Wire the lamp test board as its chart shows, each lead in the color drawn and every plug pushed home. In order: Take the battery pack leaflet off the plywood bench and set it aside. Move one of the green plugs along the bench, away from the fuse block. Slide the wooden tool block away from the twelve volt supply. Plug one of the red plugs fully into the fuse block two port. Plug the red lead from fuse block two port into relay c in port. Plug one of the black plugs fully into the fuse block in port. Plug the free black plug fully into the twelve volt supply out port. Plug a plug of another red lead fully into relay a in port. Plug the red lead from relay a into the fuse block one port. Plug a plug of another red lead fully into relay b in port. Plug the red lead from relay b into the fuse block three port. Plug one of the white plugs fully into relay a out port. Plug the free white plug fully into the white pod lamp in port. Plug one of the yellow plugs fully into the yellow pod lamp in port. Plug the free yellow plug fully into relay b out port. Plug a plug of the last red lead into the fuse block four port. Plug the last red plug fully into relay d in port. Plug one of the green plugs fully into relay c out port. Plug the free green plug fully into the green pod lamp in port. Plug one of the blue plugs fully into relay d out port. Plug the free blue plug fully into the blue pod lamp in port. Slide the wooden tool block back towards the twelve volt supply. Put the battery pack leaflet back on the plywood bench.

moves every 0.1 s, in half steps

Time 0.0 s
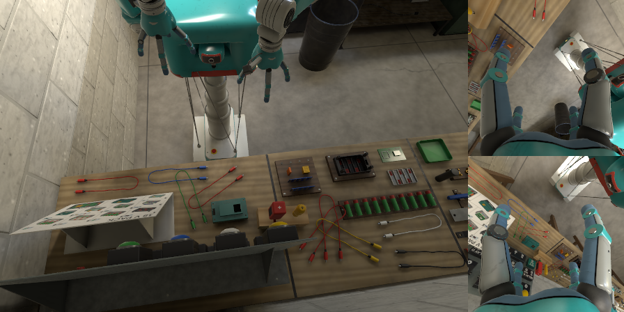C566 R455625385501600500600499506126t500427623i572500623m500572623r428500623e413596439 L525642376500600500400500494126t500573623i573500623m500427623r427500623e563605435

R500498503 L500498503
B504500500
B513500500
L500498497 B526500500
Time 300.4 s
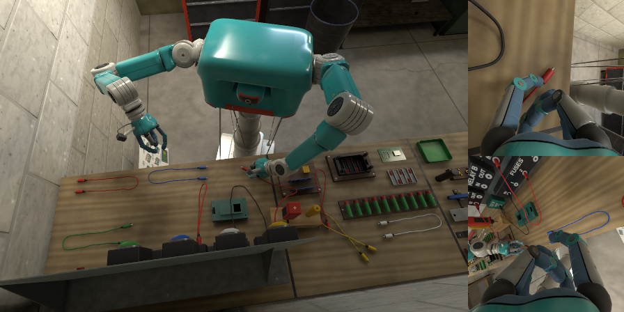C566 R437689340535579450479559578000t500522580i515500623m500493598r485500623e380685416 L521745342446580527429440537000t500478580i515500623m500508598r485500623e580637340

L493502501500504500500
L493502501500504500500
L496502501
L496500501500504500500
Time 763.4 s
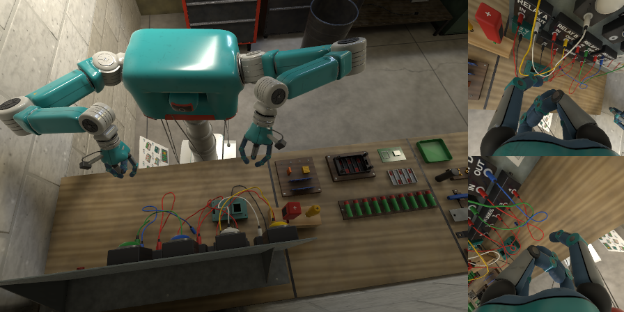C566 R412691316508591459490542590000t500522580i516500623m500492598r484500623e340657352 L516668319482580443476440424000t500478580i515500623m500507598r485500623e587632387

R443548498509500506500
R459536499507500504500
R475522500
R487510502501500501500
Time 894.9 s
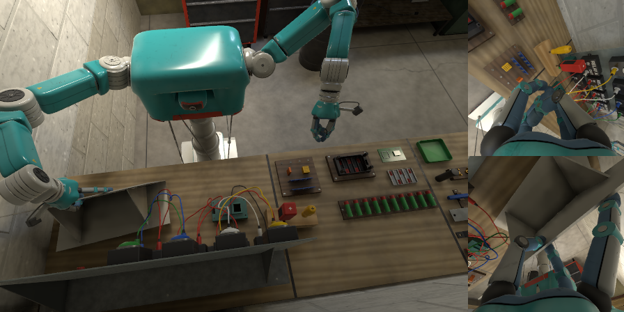C566 R387681295496599513475486596000t500491622i592500612m500501622r412500615e351643348 L574675342498578437532441426000t500478580i506500622m500508598r494500622e589629447

R501496490
hold
hold
hold
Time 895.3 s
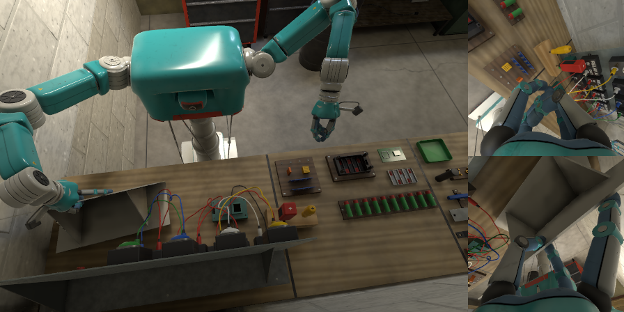C566 R387681294496599513475486596000t500491622i592500612m500501622r412500615e352643347 L574675342498578437531441426000t500478580i506500622m500508598r494500622e589629447

hold
R500498503
R500502503
R500506503
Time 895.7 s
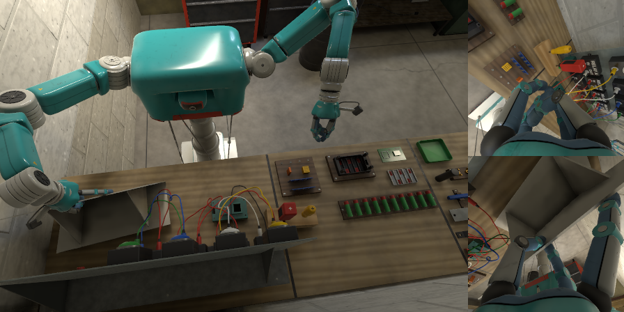C566 R387682294496599513475486596000t500491622i592500612m500501622r412500615e352643348 L574675342498578437532441426000t500478580i506500622m500508598r494500622e589629447

R500506500
R500506500
R500506500500498500500
R500506500
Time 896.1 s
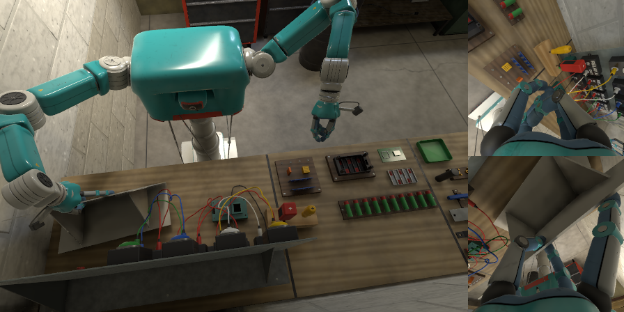C566 R387684293496599513475486596000t500491622i592500612m500501622r412500615e352644347 L574675342498578437532441426000t500478580i506500622m500508598r494500622e589629447

R501504499
R501506496
R503504494
R503504494
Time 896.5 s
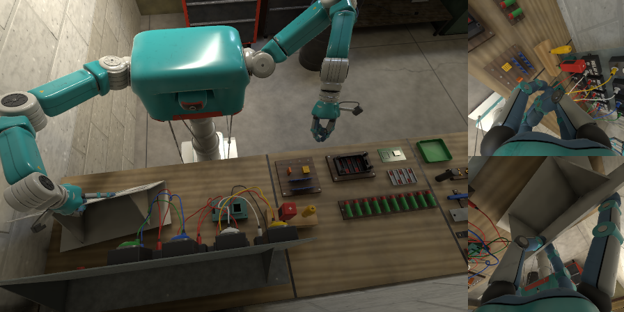C566 R387686292496599513474486596000t500492622i592500612m500502622r412500615e352645347 L574675342498578437532441426000t500478580i506500622m500508599r494500622e589629447

R503504494
R501504493
R501504493
R501504493
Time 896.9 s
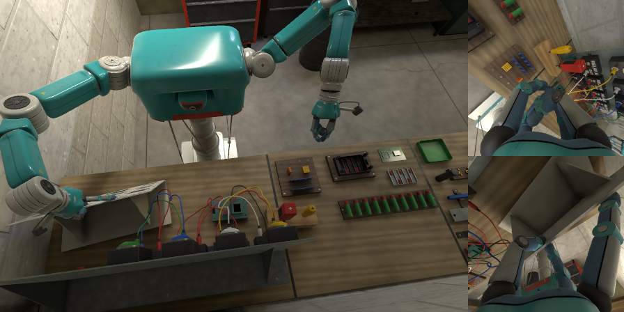C566 R388687290496599513474486596000t500492622i592500612m500502622r412500615e354646345 L574675342498578437532441426000t500478580i506500622m500508598r494500622e589629447

R501504493
R503504491
R503504494
R503504494
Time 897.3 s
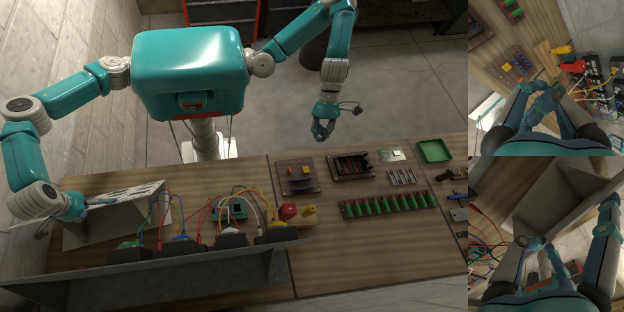C566 R388688288496599514474486596000t500492622i592500612m500502622r412500615e356646344 L574675342498578437532441426000t500478580i506500622m500508598r494500622e589629447

R501504493
R501504493
R501504493
R499496501500500500500
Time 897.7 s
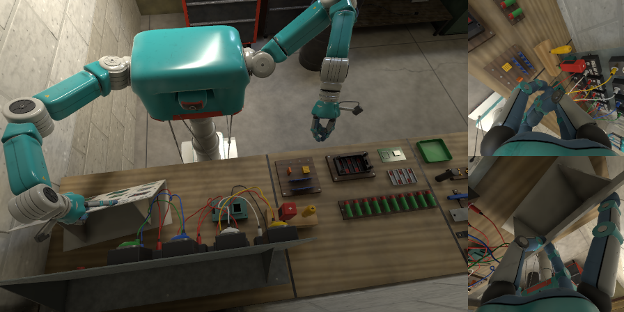C566 R389689287496599514474486596000t500492622i592500612m500502622r412500615e357647343 L574675343498578437532441426000t500478580i506500622m500508598r494500622e589629447

hold
hold
hold
hold
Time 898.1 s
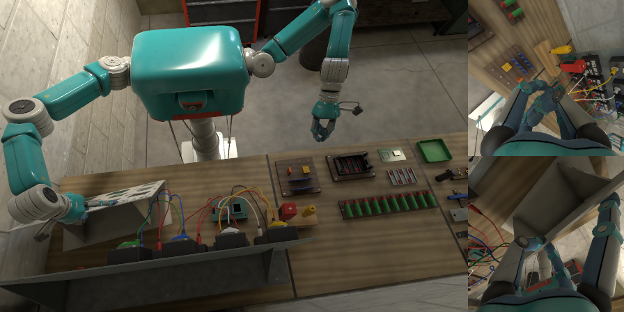C566 R389688287496599514474485595000t500492622i592500612m500502622r412500615e357647343 L574675342498578437532441426000t500478580i506500622m500508598r494500622e589629447

hold
hold
R500494503499500499500
R500490503
R501490499
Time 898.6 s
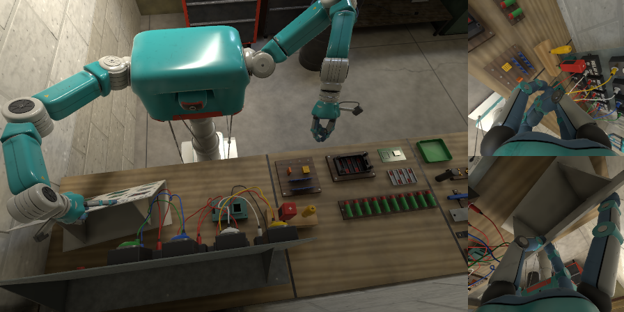C566 R388688287496599514474486596000t500492622i592500612m500502622r412500615e357647343 L574675342498578437532441426000t500478580i506500622m500508599r494500622e589629447

R503492494
R503496491
R503500491
R504502493
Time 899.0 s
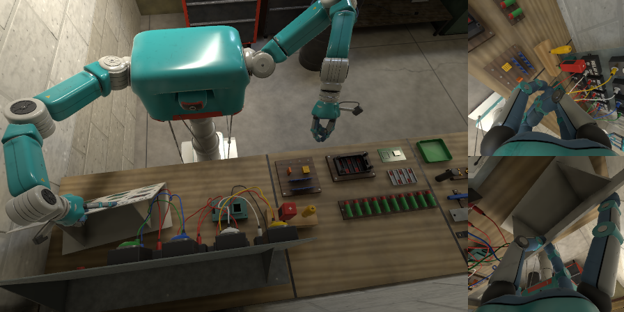C566 R389688285497599514474486596000t500492622i592500612m500502622r412500615e359647342 L574675342498578437532441426000t500478580i506500622m500508598r494500622e589629447

R503502494
R501502496
hold
hold
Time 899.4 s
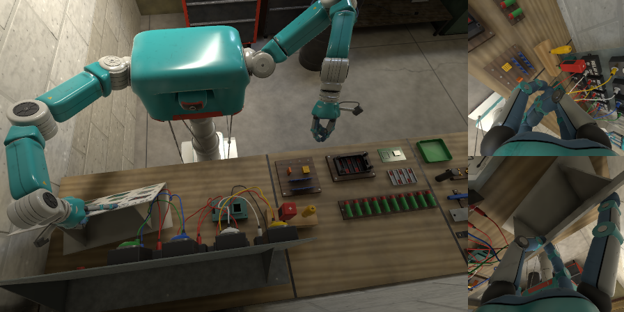C566 R389689284496599514474486596000t500492622i592500612m500502622r412500615e360647341 L574675342498578437532441426000t500478580i506500622m500508598r494500622e589629447

hold
R499496501
hold
hold
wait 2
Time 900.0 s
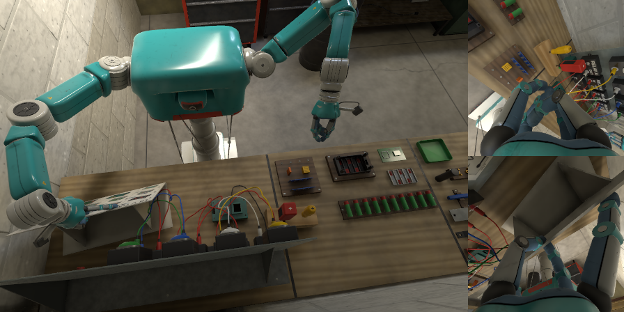C566 R389688284496599514474486596000t500492622i592500612m500502622r412500615e360647341 L574675342498578437532441426000t500478580i506500622m500508598r494500622e589629447

hold
hold
hold
R500498503500500500500t500526478i496500503m500482488r504500503
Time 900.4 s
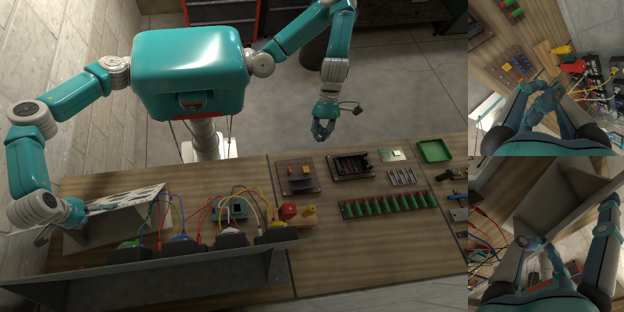C566 R389688284496599514474486596000t500492622i592500612m500502622r412500615e360647341 L574675342498578437532441426000t500478580i506500622m500508598r494500622e589629447

Rt500511493i498500501m500493496r502500501
Rt500499500i499500500m500501500r501500500
Rt500498500i500500501m500502500r499500499
Rt500498499i499500501m500504500
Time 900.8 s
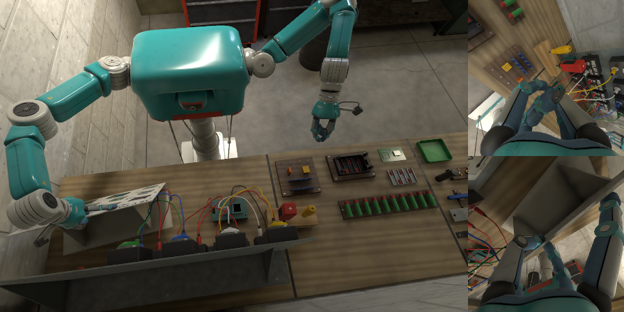C566 R389688284496599514474486596001t500488623i591500612m500503622r414500617e360647341 L574675342498578437532441426000t500478580i506500622m500508598r494500622e589629447

Rt500498499i500500501m500505500r497500498
Rt500489500i502500498m500515501r491500493
Rt500479499i503500497m500523501r493500495
Rt500483500i504500497r496500497
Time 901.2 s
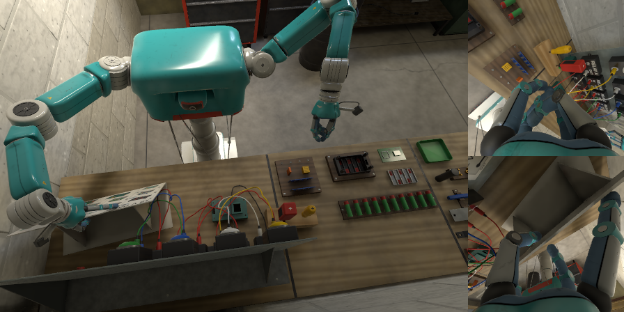C566 R389688284496599514474486596024t500477623i592500611m500515622r408500613e360647341 L574675342498578437532441426000t500478580i506500622m500508598r494500622e589629447

Rt500494500r496500497
hold
Ri501500499r497500497
hold
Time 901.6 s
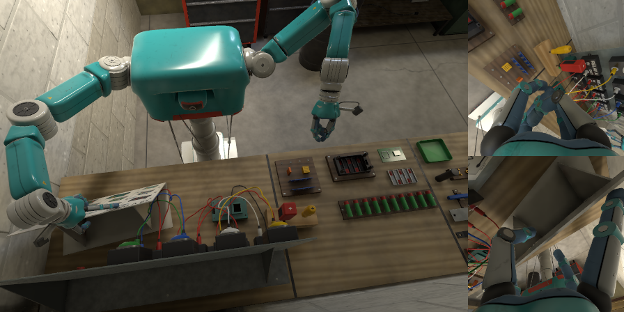C566 R389688284496599514474486596043t500471623i596500609m500528623r406500611e360647341 L574675342498578437532441426000t500478580i506500622m500508599r494500622e589629447

Rr497500497
Rr498500498
hold
hold
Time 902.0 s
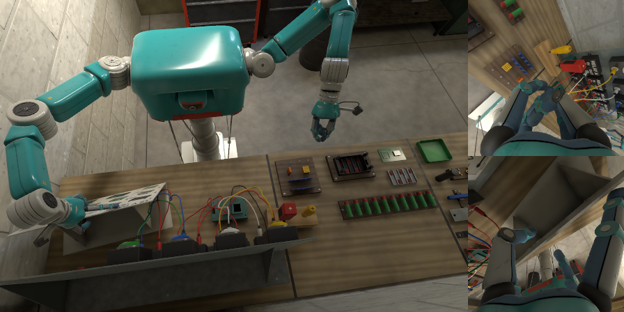C566 R389688284496599514474486596044t500471623i596500608m500528623r407500611e360647341 L574675342498578437532441426000t500478580i506500622m500508598r494500622e589629447

R500480500t500492500m500509500r498500498 L503494508t500520534i511500501m500482522r489500501
R501460501t500484500m500517500 L506490514t500544542i520500501m500470523r481500501
R501446504t500484500m500517500r498500498e516466507 L507488518t500552540i527500501m500463519r474500501
R500438506r498500498e519460510 L509488523t500550522i529500500m500464507r471500500
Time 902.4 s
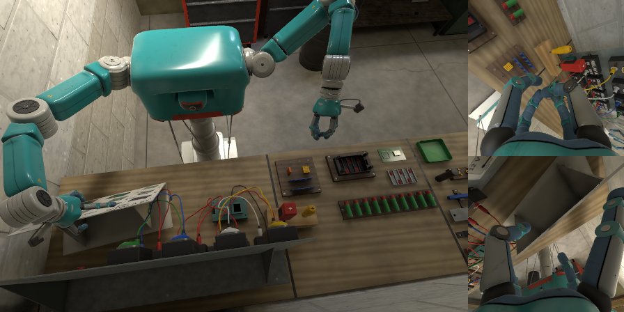C566 R390683284497599514474486595064t500460623i596500608m500538623r408500612e362644342 L575674344498578437531441426000t500499611i517500623m500487619r483500623e588628449

R500432514e513456515 L509486523t500535506i525500500m500471503r475500500
R500432528r498500498e499452524 L509486523e496510524
R499442550e475452537 L510486521e500514523
R501456568e458456549 L510488521e499512521
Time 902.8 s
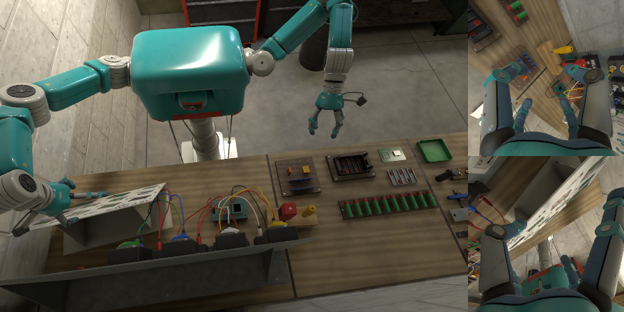C566 R390669290496599514474486596079t500454623i597500608m500546623r410500614e362634347 L577671349498578437532441426076t500545624i545500623m500455623r455500623e587630454

R501468576e451462553 L509486523e497512520
R500472578r496500497e453472551 L507486521e497514520
R502474572 L509488520e499512518
R502476564 L509490517e500512514
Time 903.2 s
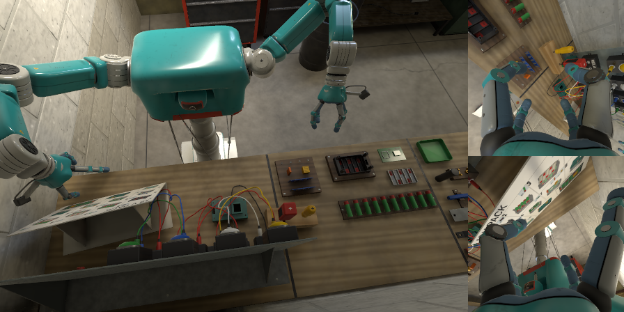C566 R390663306496599513474486596079t500454623i597500608m500546623r408500612e353627357 L579669353498578437532441426078t500546623i546500623m500454623r454500623e587632459

R501480548499500499500r497500497 L504490513e502512510
R499486533r497500497 L503494508e503512506
R500492517r497500497 L503496506e503506503
hold
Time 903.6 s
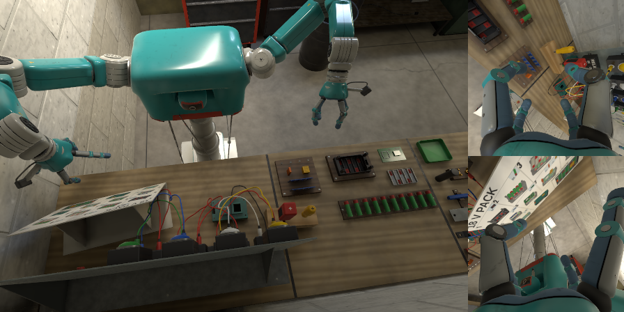C566 R390660314497599513474487596079t500454623i597500608m500546623r407500612e349626362 L580668355498578437532441426078t500546623i546500623m500454623r454500623e587634460

hold
hold
hold
hold
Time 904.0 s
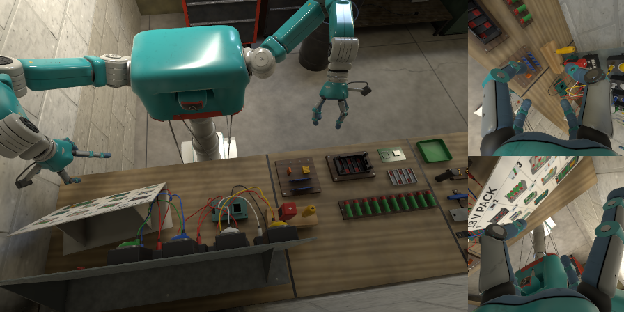C566 R390660313497599513474487596079t500454623i597500608m500546623r407500611e349626362 L580668355498578437532441426078t500546623i546500623m500454623r454500623e587634460

hold
hold
hold
hold
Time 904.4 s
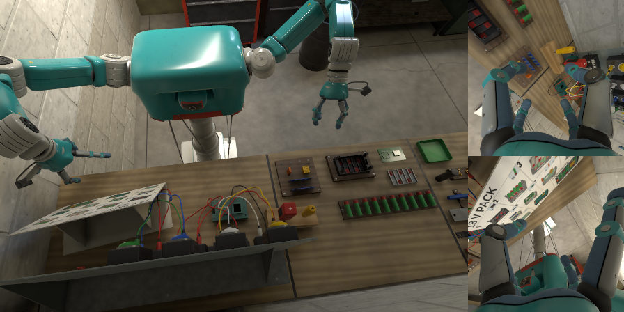C566 R390660313497599513474487596079t500454623i597500608m500546623r407500611e349626362 L580668355498578437532441426078t500546623i546500623m500454623r454500623e587634460

hold
hold
hold
hold
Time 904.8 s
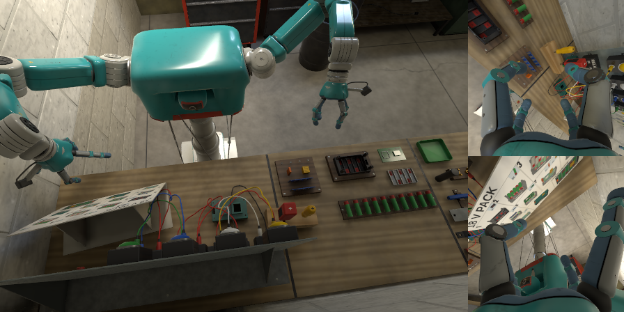C566 R390660313497599513474487596079t500454623i597500608m500546623r407500611e349626362 L580668355498578437532441426078t500546623i546500623m500454623r454500623e587634460

hold
hold
hold
hold
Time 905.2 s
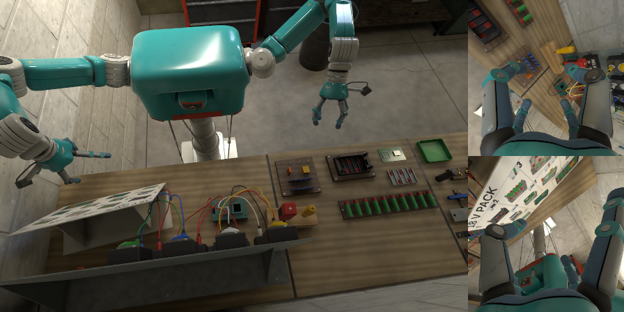C566 R390660313497599513474487596079t500454623i597500608m500546623r407500611e349626362 L580668355498578437532441426078t500546623i546500623m500454623r454500623e587634460

done
